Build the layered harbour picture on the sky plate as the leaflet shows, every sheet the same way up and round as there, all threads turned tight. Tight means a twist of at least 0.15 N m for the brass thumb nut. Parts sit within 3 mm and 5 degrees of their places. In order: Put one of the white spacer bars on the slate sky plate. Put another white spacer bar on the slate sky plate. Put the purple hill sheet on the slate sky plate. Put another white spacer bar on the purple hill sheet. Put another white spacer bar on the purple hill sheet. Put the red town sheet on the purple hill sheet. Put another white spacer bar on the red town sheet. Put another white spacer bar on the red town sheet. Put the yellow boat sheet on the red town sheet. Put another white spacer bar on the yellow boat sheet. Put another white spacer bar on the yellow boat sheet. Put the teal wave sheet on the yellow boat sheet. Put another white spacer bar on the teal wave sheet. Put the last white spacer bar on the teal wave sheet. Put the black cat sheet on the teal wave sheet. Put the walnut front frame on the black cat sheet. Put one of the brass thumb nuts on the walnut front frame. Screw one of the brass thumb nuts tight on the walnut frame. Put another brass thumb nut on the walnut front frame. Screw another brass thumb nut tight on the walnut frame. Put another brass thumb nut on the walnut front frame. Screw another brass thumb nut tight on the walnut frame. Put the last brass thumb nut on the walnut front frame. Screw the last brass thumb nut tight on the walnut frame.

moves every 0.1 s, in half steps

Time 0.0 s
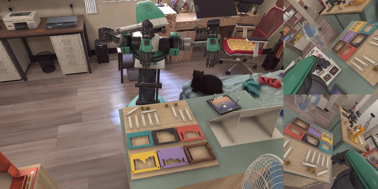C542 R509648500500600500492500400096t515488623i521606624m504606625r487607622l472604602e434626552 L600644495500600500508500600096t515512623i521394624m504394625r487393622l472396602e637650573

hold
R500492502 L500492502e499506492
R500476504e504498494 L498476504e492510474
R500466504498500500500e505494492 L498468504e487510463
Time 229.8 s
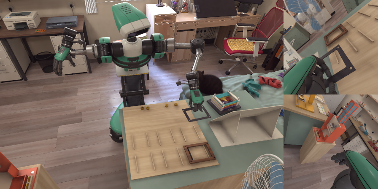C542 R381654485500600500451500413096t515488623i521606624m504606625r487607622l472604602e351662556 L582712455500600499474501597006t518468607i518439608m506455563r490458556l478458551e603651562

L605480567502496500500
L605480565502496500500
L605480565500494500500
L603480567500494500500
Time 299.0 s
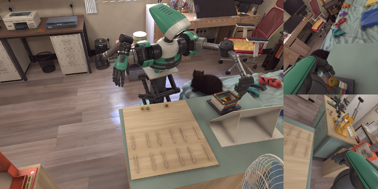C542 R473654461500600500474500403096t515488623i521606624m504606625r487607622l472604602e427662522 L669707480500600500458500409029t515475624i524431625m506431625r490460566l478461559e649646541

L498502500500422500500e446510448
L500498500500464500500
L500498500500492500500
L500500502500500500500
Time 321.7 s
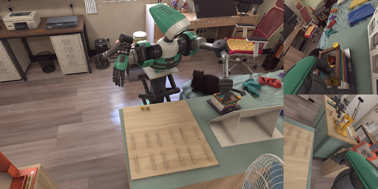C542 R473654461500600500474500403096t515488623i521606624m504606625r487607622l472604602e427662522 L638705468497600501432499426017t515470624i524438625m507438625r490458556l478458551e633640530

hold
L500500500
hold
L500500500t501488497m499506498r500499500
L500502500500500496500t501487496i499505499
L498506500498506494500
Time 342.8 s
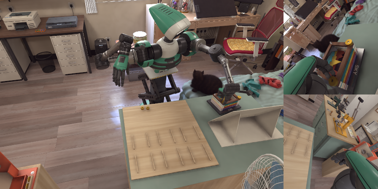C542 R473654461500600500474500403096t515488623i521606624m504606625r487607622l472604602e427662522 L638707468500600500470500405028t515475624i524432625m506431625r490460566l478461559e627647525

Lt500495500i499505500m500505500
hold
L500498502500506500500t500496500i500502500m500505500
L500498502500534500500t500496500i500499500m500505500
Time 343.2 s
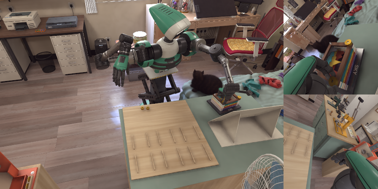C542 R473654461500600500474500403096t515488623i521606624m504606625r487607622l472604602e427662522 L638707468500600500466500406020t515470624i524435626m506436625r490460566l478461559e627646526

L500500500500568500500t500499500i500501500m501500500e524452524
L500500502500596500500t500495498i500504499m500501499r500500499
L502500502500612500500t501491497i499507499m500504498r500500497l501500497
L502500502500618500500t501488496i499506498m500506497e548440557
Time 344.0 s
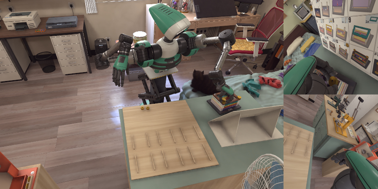C542 R473654461500600500474500403096t515488623i521606624m504606625r487607622l472604602e427662522 L637707468500600500405500531016t516469624i524437625m506438625r490460561l479460555e647630547

L502500502500600500500l500500498e570524577
L502502502500596500500m500505498r500499497l500500498
L504502502500594502500
L504502502502594502500t499488496r500499498l500499498e541524567
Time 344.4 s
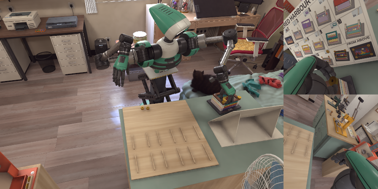C542 R473654461500600500474500403096t515488623i521606624m504606625r487607622l472604602e427662522 L638707468500600500447500585016t516468624i524437626m506437625r490459558l479460553e660635562

L504502502502592502500
L502502500500588502500
L502502500500584502500t499489497i498506498r500499499l500499499e518528527
L502502500500582502500
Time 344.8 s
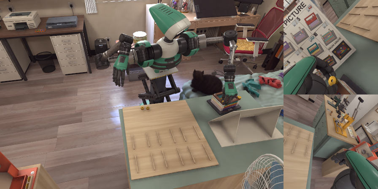C542 R474654461500600500474500403096t515488623i521606624m504606625r487607622l472604602e427662522 L638707468501600500508500600016t515468624i524437626m506437625r490458557l478459551e665640571

L502500500500582502500e514560503
L502502502500582502500r499499499
L502502502502588502500
L500500500502594500500
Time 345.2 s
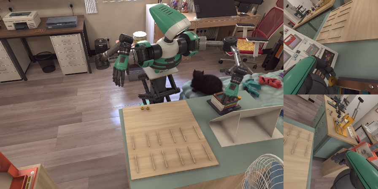C542 R473654461500600500474500403096t515488623i521606624m504606625r487607622l472604602e427662522 L638707468501600500564499577016t515468624i524436626m506437625r490458556l478458551e667650569

L500500500502604502500e475530428
L500500500500614502500
L500500500500618500500e442518394
L500500500500620500500
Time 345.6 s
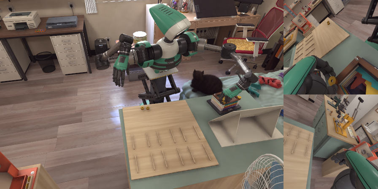C542 R474654461500600500474500403096t515488623i521606624m504606625r487607622l472604602e427662522 L638707468500600500600500508016t514468624i524437625m506436625r490457556l478458551e659656551

L500500500502616498500
L500500500502608498500e392500395
L498498500502574498500
L498498500502534498500
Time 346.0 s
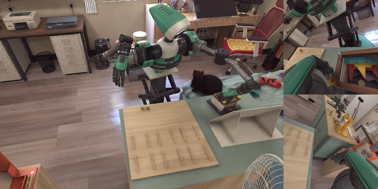C542 R473654461500600500474500403096t515488623i521606624m504606625r487607622l472604602e427662522 L638707468499600500585501447017t515469624i524437625m506437625r490457556l478458551e640657532

L500498502
hold
hold
Lt501489497i500504499m500505498
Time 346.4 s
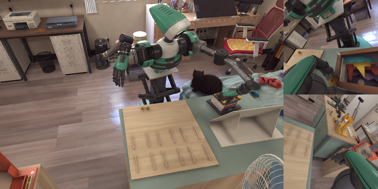C542 R474654461500600500474500403096t515488623i521606624m504606625r487607622l472604602e427662522 L638707468499600500584501445017t515469624i523437625m506437625r490457556l478458551e639657530

L500498500500494498500t501495498i500502499m500502499
L500496500500466498500t500501500i500499500m500499500
L502494502500432498500
L502492502500402498500t500501500i499498500m500498500e597490593
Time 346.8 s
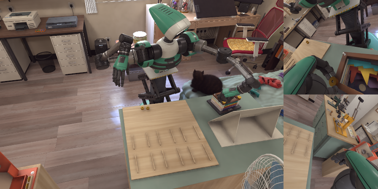C542 R473654461500600500474500403096t515488623i521606624m504606625r487607622l472604602e427662522 L638707468500600501597500474020t514471625i524436625m506436625r490457556l478458551e646657536

L502496502498386498500t500502500i499498500m500498500e596484611
L500498504498380500500t500504500i500496500m500496500
L500496502496380502500t500504500i500496500m500495500r500500503l500501504
L500500502498382502500m500497500r500501504l500501503e547476599
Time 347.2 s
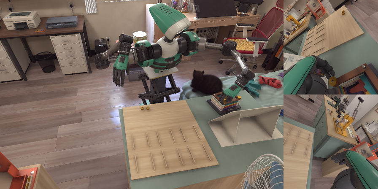C542 R473654461500600500474500403096t515488623i521606624m504606625r487607622l472604602e427661522 L638706468501600501589499546027t514474625i523432625m506432625r490458556l478459551e663654558

L500500500498388500500t501501500r500502507l501502506
L498500500496398500500r500501504l501500503e514452557
L498498500496408500500r500500504l500500503
L500498502496416500500r500500502l500500502
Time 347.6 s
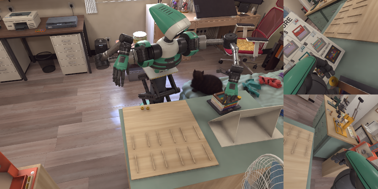C542 R473654461500600500474500403096t515488623i521606624m504606625r487607622l472604602e427661522 L638706468500600501528499596029t515475625i523431625m506431625r490459563l478460557e666645571

L500500502498416498500r500500502e494472502
L498500500498416498500r500500502e499500492
L498498498498412498500l501500501e494512474
L500500498500400500500r500501501
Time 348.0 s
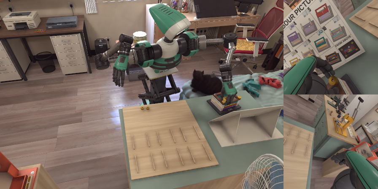C542 R474654461500600500474500403096t515488623i521606624m504606625r487607622l472604602e427662522 L638706469499600500467499594029t515475625i523431625m506431625r490459565l479460559e666644570

L500498496500388498500
L498498498500382498500l500501501e453480411
L498496498500380496500
L500498498500380498500e431482403
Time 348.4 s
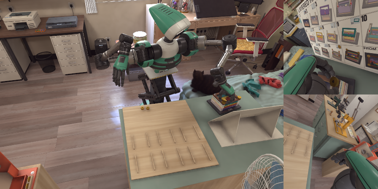C542 R473654461500600500474500403096t515488623i521606624m504606625r487607622l472604602e427662522 L638706468499600500407499538029t515475625i523431625m506431625r490460566l478461560e658641554

L498500498500380498500
L500498498502380498500e428508419
L498500500502380500500e422510421
L498500500502380500500e417502432
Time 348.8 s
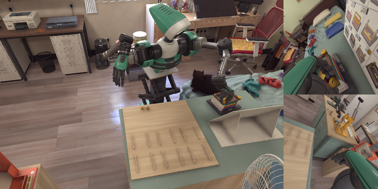C542 R473654461500600500474500403096t515488623i521606624m504606625r487607622l472604602e427661522 L638706468499600499407499464029t515475625i523431625m506431625r490460566l478461560e643641537

L498502498500384500500e426516443
L498500498500390500500e436532450
L500504500500404500500e443528462
L500502500500442500500
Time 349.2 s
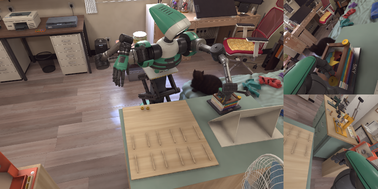C542 R473654461500600500474500403096t515488623i521606624m504606625r487607622l472604602e427662522 L638707468500600500466500406029t515475625i523431625m506431625r490460566l478461560e629646527

hold
hold
hold
L502498500500500500500
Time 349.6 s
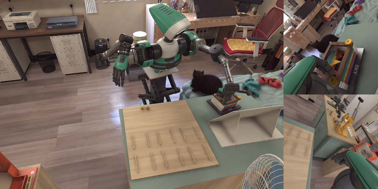C542 R473654461500600500474500403096t515488623i521606624m504606625r487607622l472604602e427661522 L638707468500600500469500405029t515475625i523431625m506431625r490460566l478461560e627647526

Lt500499500
Lt500494500i500505500m500505500
hold
L500500500500502500500t500495500i500505500m500505500
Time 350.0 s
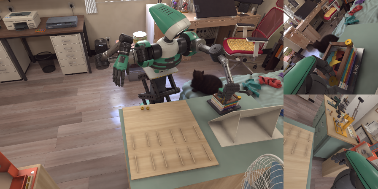C542 R473654461500600500474500403096t515488623i521606624m504606625r487607622l472604602e427661522 L638707468500600500469500405022t515471625i523434625m506434625r490460566l478461560e627647526

Lt500495500i500505500m500505500
L502500500500522500500t500499500i500501500m500501500
L502500502500556500500t500494498i500503499m500502499r500500499l501500499e521462519
L500500502500586500500t501489497i499505498m500504498r500500497l501500497
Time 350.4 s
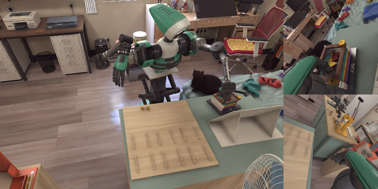C542 R473654461500600500474500403096t515488623i521606624m504606625r487607622l472604602e427662522 L638707468500600500445500417018t515469624i524436626m506437625r490460565l479461559e629643527

L500500502500606500500t501488496i499507498m500505497
L502500502502616500500t501487496i499507498m500506498r500500497l501500497e544440551
L502500504502618498500r500500497l501499497
L502500504502614500500e565472567
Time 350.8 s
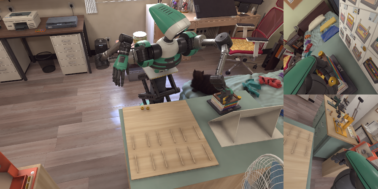C542 R473654461500600500474500403096t515488623i521606624m504606625r487607622l472604602e427661522 L637707468500600500403500474017t516469624i524437625m506438625r490460562l479461556e638631538

L502500502500612500500r500500497l500500498
L504500502500608500500t499487496r500499497l500500498
L504500502500602500500
L502502502500598500500e566526579
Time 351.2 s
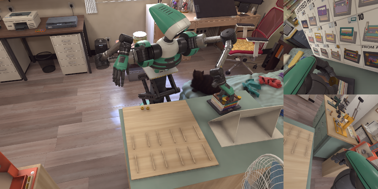C542 R473654461500600500474500403096t515488623i521606624m504606625r487607622l472604602e427661522 L637707468500600500418500558016t516469624i524437625m506438625r490460558l479460553e653630553

L504502502500594502500r500499498l500499498
L504502502502592502500
L504500502502592500500
L504502502500590502500r500499499l500499499e528528548
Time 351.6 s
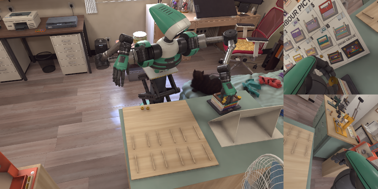C542 R473654461500600500474500403096t515488623i521606624m504606625r487607622l472604602e427662522 L638707468501600501472500596016t516468624i524437625m506438625r490459557l478459551e663637567

L504502502500586502500
L504500502500584502500
Re500500498 L502500500500582502500e515552507
L502500500500580504500
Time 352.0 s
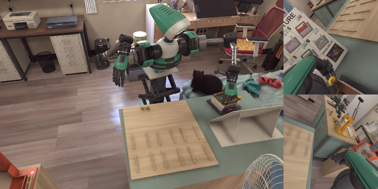C542 R473654461500600500474500403096t515488623i521606624m504606625r487607622l472604602e427662522 L638707468501600500525500597016t516468624i524436625m506437625r490458556l478459551e666644572

L502500500502584504500
L502500500502590502500t498489497r499499500
L500500500502598502500
L500500500502608502500
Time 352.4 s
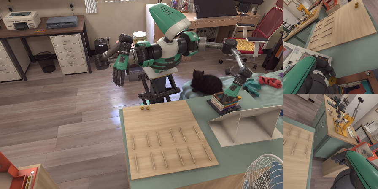C542 R473654461500600500474500403096t515488623i521606624m504606625r487607622l472604602e427662522 L638707468501600500583499555016t515468624i524436625m506437625r490457556l478459551e665653564

L500500500502616502500e446518398
L500500500500620500500
L500500500502618500500
L500500500502612500500
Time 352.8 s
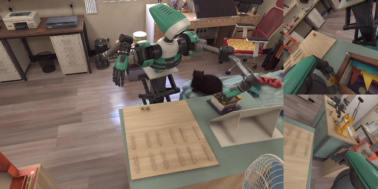C542 R473654461500600500474500403096t515488623i521606624m504606625r487607622l472604602e427662522 L638707468500600499597500475016t515468624i524437625m506437625r489457556l478459551e652657542

L500498500504590500500
L498498500504550500500
hold
hold
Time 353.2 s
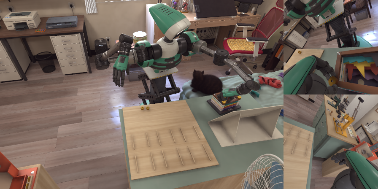C542 R474654461500600500474500403096t515488623i521606624m504606625r487607622l472604602e427662522 L638707468499600500584501446016t515468624i524437625m506437625r489457556l478459551e639658531

L500498502500500498500
hold
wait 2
Lt500493498i499504499m500504499
L500498500500494500500t500499500i500501500m500501500
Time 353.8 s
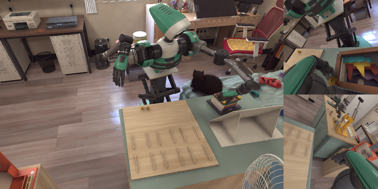C542 R473654461500600500474500403096t515488623i521606624m504606625r487607622l472604602e427662522 L638707468500600500584500446017t515469624i524437625m506437625r489457556l478459551e639658531

L500496500500466500500t500501500i500499500m500499500e538492529
L500492502500432500500t500501500i500499500m500498500
L502492504500404500500t500502500i500498500m500498500
L502494504498388500500t500502500i500497500m500497500e596494609
